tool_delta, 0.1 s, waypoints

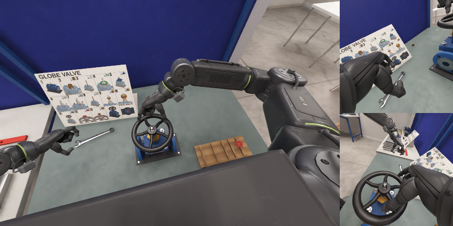R -64 405 220, -3 90 -43, -100 0 6, 60, tips 12 -10 103, 13 89 104, 5 37 62, -9 34 56, -18 33 49. L -364 477 160, 39 92 9, -11 14 -98, 25, tips 13 -13 90, 13 -66 91, 6 -36 62, -8 -33 56, -18 -33 50. Base. Head -13 58. Camera 667, 0 85 53, 100 0 0

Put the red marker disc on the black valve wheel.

R511500477500500500500t501501500i501500500m500500500r500500499l500500500 L500500500499499501501t500500500i500500500m500500500r500500500l499500499 B500499500 E505500
